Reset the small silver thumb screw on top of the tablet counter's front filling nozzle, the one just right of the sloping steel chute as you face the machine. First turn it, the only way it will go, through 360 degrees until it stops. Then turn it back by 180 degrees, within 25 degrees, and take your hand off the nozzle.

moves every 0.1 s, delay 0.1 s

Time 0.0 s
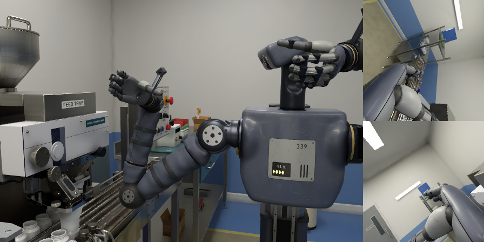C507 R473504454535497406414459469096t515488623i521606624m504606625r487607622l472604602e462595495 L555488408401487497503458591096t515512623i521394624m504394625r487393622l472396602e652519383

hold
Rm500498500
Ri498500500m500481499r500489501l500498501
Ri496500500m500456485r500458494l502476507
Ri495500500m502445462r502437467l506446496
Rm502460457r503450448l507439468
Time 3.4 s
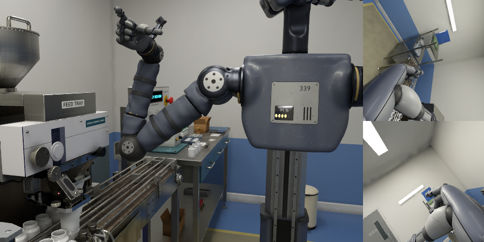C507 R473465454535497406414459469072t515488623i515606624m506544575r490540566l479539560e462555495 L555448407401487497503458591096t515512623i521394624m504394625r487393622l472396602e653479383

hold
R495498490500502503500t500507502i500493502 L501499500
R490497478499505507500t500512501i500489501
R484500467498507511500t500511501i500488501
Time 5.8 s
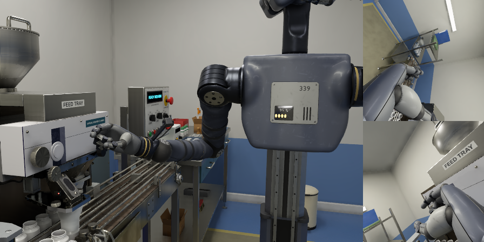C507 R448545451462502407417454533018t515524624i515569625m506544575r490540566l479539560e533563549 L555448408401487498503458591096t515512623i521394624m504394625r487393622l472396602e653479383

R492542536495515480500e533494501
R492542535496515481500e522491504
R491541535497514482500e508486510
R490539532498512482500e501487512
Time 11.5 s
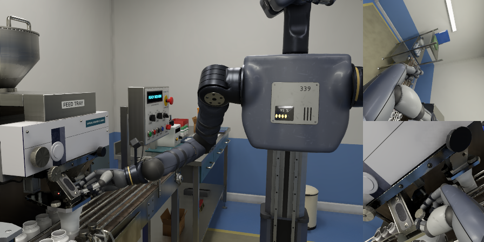C507 R428582469438527427424502565011t515529624i515565626m506544574r491540566l479539560e523561551 L555448407401487498503458591096t515512623i521394624m504394625r487393622l472396602e653479383

R492499501500464500500t502522493i504479493r500500497l501500497
R493499501500463500500m500500497r500500497l501500497
R493500499500465500500i503481493m500500497r500500497l501501497 L499500499
R495500499500471500500i502482493m500500497r500500497
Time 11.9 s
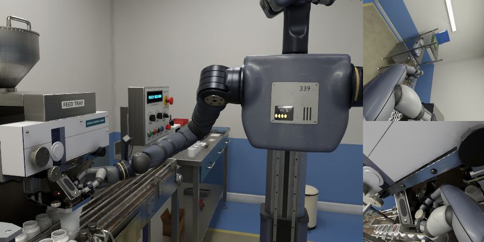C507 R426582469483527405402502518009t515529624i517562625m506544571r490540562l479539556e517551558 L555448408401487498503458591096t515512623i521394624m504394625r487393622l472396602e653479383

R497500499500477500500t502520494i502483494
R498500499500486500500t501510498i501492498
R500499501500496500500t500499500i501500500m500500502r500500502l500499501
R503500501500509500500t499498500i500501500m500500502e512502501
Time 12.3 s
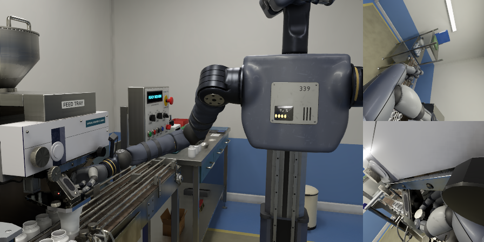C507 R426582469510527404401502490010t516528625i517562625m506544569r491540560l479540554e514554556 L555448408401487497503458591096t515512623i521394624m504394625r487393622l472396602e653479383

R505500500501521500500t500497500i500503500r500500501l500500501
R507499499500529501500
R507498498499532501500e502484511
R507499498499535501500i500501500e508507496
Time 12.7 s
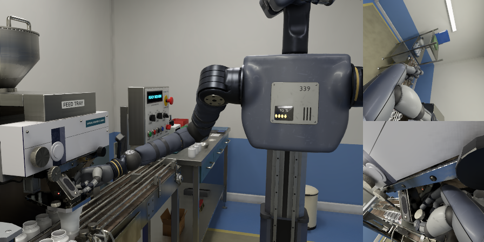C507 R427581469479527406402501522015t516525625i517566625m506544571r491540562l479540555e518549560 L555448408401487497503458591096t515512623i521394624m504394625r487393622l472396602e652479383

R506502498500537499500t499502500i499501500m500500503r500500503l500500502e518534477
R505502497500531499500t499506500i498501500m500500504r499500504l500499504e519540471
R504501497501519499500e511528477
Rt500506500l500500502e504512490
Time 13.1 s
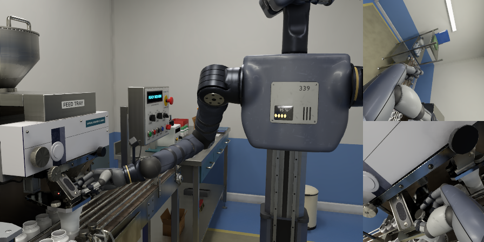C507 R427582469442527423420502561013t515527625i516567625m506544573r490540564l479539557e523559552 L555448408401487497503458591096t515512623i521394624m504394625r487393622l472396602e652479383

R498500500500499500500t500506500
R494500501500487500500t500501500i500499500
R492500502500472500500t501508497i501491498m500500499r500501499l501500499
R491500502499464501500t502517494i502483495m500500497r500500497l501500497
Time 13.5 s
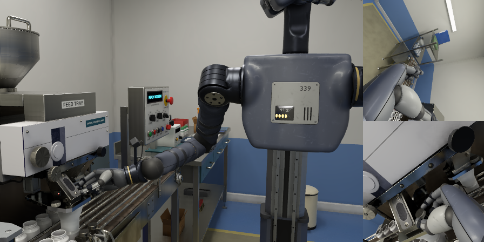C507 R427581468447528420417502555010t514530625i515567626m506544574r490540566l478539559e521555556 L555448408401487498503458591096t515512623i521394624m504394625r487393622l472396602e653479383

R492501502500463500500t503523492i503479493
R493501502501464499500i503481494m500500497r500500497l501500497
R494501502501470499500t502523492i503482494m500500497r500500497e487509492
R495501502500477500500t502521493i503484495l500500498e488511490
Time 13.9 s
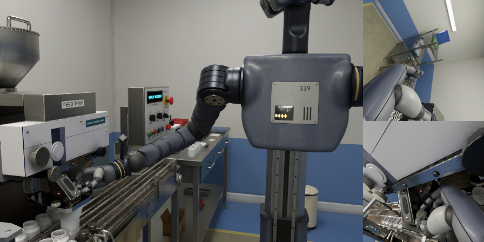C507 R426581468495528404400502506009t515531625i515564625m506544571r490540562l479539556e516552557 L555448408401487498503458591096t515512623i521394624m504394625r487393622l472396602e653479383

R497501502500487500500t501509497i501493498m500499500r500500499l500500499e491506494
R498500503500497500500t500499500i499500500m500500502r500500502l500500501
R501501503500510500500t499498500i499502500r500500502
R504501502500523500500t500498500i500503500
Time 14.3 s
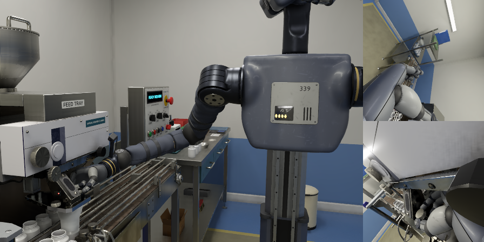C507 R426582469509527404400502491010t515529625i515564625m506543570r490539561l479539555e513554556 L555448407401487497503458591096t515512623i521394624m504394625r487393622l472396602e653479383

R507499501500530500500
R507497499499534501500i500500499e506490507
R507499497500537500500t500498500i500499500m500500501r500500501l500500501e509512492
R506502496500538499500t500505500m500500503r500501504l500500504e513534477
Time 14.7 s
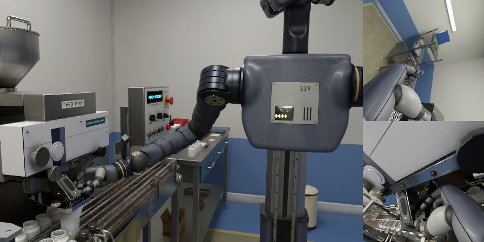C507 R427581469465527410407501537013t515527625i515566624m506544571r490539563l479539556e520552558 L555448408401487498503458591096t515512623i521394624m504394625r487393622l472396602e653479383

R505502497500528499500t500507500i500498501r500501503e511534475
R503500498500516500500i500497501
R501500499500507500500t500504499i500499500
Rt501511496i501490496m500500498r500500498l501500498
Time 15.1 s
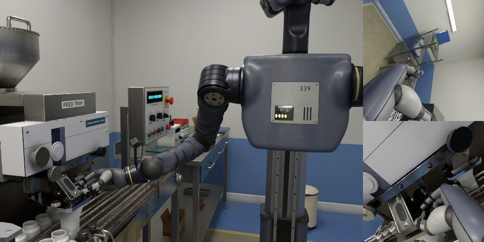C507 R428581469437527428425502566010t515530625i515566626m506544574r490540566l478539560e523562550 L555448407401487497503458591096t515512623i521394624m504394625r487393622l472396602e653479383

Rt502518493i503482493m500500497r500500497
Rt502521492i503480493m500500497r500500497l501500497
Rt502522492i503482494m500500497r500500497l501500497
Rm500500497r500500497
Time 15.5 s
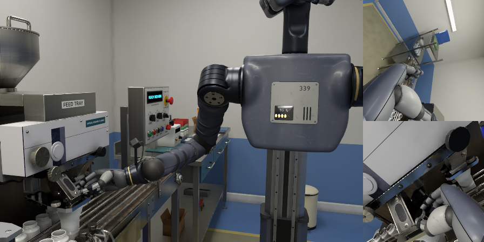C507 R428582469436527428426502567008t515531624i516564625m507544571r490540563l479539557e523562550 L555448408401487497503458591096t515512623i521394624m504394625r487393622l472396602e653479383

R499500500500499500500t502521493m500500497r500500497l500500498
R498500500500497500500m500500497r500500497l500500498
R496500501500488500500
R493500501500474500500m500500497r500501497l500501498
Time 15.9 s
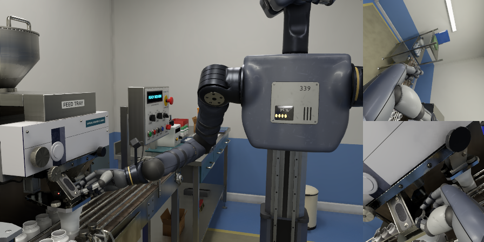C507 R428582469439527426423502564008t515532624i516564625m507544567r490540559l479539554e522559553 L555448408401487497503458591096t515512623i521394624m504394625r487393622l472396602e653479383

R491500501500465501500
R491499500500463500500m500500497l500501498
R491500499501465499500
R493501499501469500500m500501498r499501499l500501499
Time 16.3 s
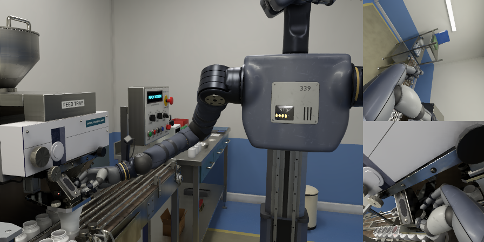C507 R427581469480527406402502521008t515531624i516563625m507544564r490541557l479541552e517550559 L555448408401487498503458591096t515512623i521394624m504394625r487393622l472396602e653479383

R495501499500475500500
R496500499500484500500t501512496i501490497r500501500
R498500500t500501500i500499500m500499501r501499500l500499500
R501500500500505500500t500499500i500501500e508504499
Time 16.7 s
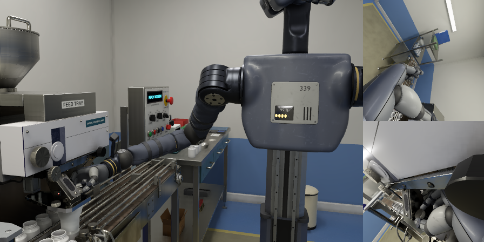C507 R426582469509528404400502491010t516530625i516563624m507545563r490542556l478541551e514554556 L555448408401487497503458591096t515512623i521394624m504394625r487393622l472396602e653479383

R504501500500518500500t499498500i500503500r500499500
R506500499500527500500
R507498498499530501500e501479514
R506498498499533501500i500499500e503498502
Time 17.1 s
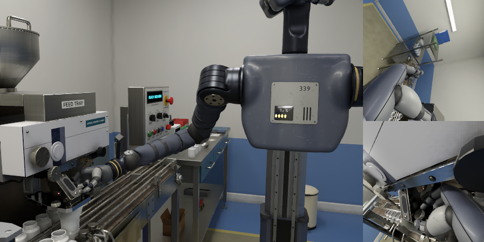C507 R427581469483527405402502518013t515527625i516566625m507544564r490540557l478540551e518549560 L555448408401487497503458591096t515512623i521394624m504394625r487393622l472396602e653479383

R505501498500537500500t500498500m500500501r500500501l501500501e516528482
R506502498501534499500t500506500i499498501m499499511r500500510l501499508e520541471
R505501497501523499500i499498501
R502501498500511499500i500497501
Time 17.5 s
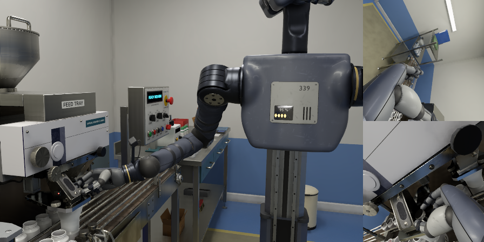C507 R428582469441527424421502562010t515529625i515566625m506543570r491540562l479539556e524561551 L555448408401487497503458591096t515512623i521394624m504394625r487393622l472396602e652479383

R499501500500502500500t501505498i501494498m500501502r499500501
R495501501500491500500t501512496i502485495m500500498r500500497l500500498
R492500501500476500500t502520493i503478492m500500497r500500497
R492499501499465501500t502522493i503480493m500500497r500500497l501500497
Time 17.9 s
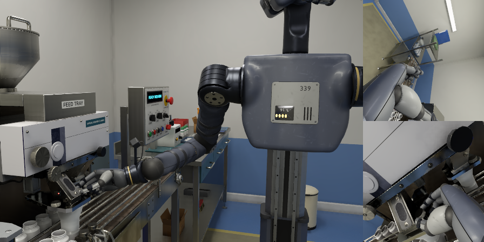C507 R427582469441528424421502562009t515530624i515564625m506543574r490540565l479539559e523560552 L555448408401487498503458591096t515512623i521394624m504394625r487393622l472396602e653479383

R492500500499462500500t502522492m500500497r500500497l501501498
R492500499500463500500i503482494m500500497l501501498
R493500499501468500500m500500497r500500497l500500498
R495500499501475500500m500500497r500500497l500500498
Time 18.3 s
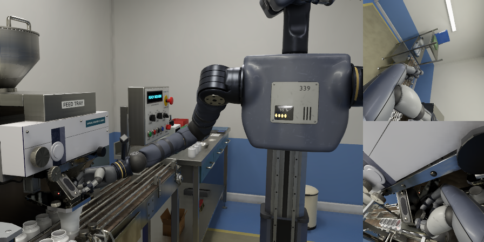C507 R426582469491527404400502509008t515530624i515563625m506543569r490540561l479540555e516552557 L555448408401487498503458591096t515512623i521394624m504394625r487393622l472396602e653479383

R497500499500484500500t501512497i502490497m500500499r500500499l500500499
R498500500500494500500t500501500i500499500m500500501r500500501l500500501
R501500501500506500500t500498500i500501500m500500502e509503500
R504501500500519500500t500498500i500503500
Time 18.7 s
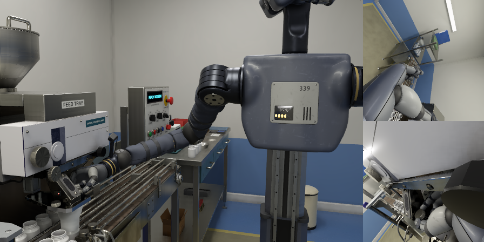C507 R426582469509528404400502492010t515528625i515563625m506543568r490540560l479540554e515553556 L555448408401487497503458591096t515512623i521394624m504394625r487393622l472396602e653479383

R506500499500528500500t500498500r500500501
R507498498500533501500e505485511
R507498498500536501500e507504498
R506502498500539499500t500502499i499501500m500500503r500500503l500500502e513529481
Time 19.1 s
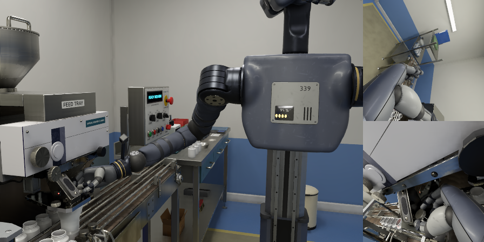C507 R427581469469527409405501532014t515526625i516566625m506543569r490540561l479540555e519551559 L555448408401487497503458591096t515512623i521394624m504394625r487393622l472396602e653479383

R505502497500532499500t500507499i499501500m500500505r500500505l500499505e512536474
R504501497500520500500t500506500
R501500499500508500500t500499500i500501500
R498500500500499500500t500503499i501495499m500501500r499500500l501500500
